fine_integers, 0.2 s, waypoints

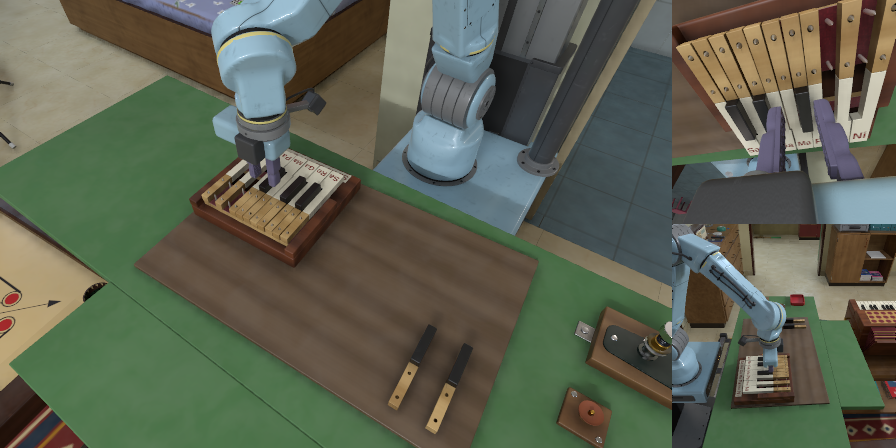R 464 -124 91, 0 -1 -100, 5 -100 1, 24. Camera 787 209 520, -54 -36 -76, -57 82 1
46431,-12432,9088,31343,814,67,2448

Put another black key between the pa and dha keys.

47372,-8820,9088,31346,818,53,2447
